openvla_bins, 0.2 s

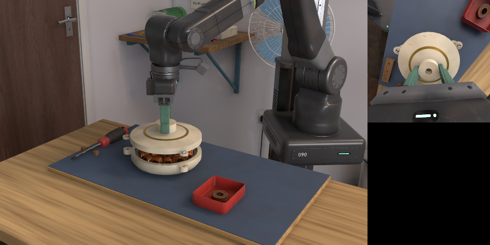R -42 4 1135, -1 93 36, -6 36 -93, 50. Camera 529, 1 -93 -36

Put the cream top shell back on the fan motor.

128 133 130 128 128 128 92
